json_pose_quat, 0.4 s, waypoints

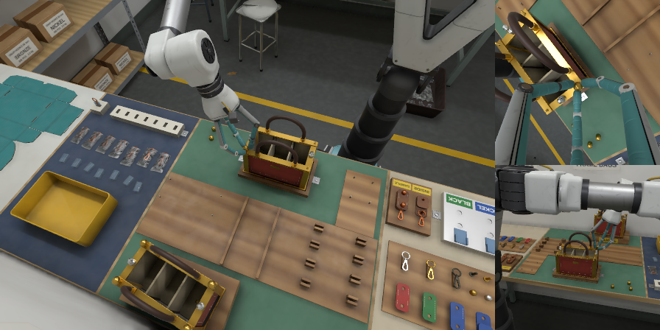R 417 -315 133, -6 33 -94, 47 -82 -32, 11, tips 0 -12 199, 12 6 199, -9 5 198. Base. Camera 773 -84 740, -44 -28 -86, -49 87 -4
{"arm": {"position": [0.417, -0.315, 0.133], "rotation": [0.168, -0.955, -0.244, -0.012], "gripper": 0.011, "thumb": [0.000, -0.012, 0.199], "index": [0.012, 0.006, 0.199], "middle": [-0.009, 0.005, 0.198]}, "base": [0.000, 0.000, 0.000]}

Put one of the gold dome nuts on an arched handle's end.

{"arm": {"position": [0.418, -0.316, 0.136], "rotation": [0.191, -0.944, 0.257, 0.084], "gripper": 0.000, "thumb": [0.000, -0.006, 0.197], "index": [0.002, 0.001, 0.195], "middle": [-0.002, 0.001, 0.196]}}
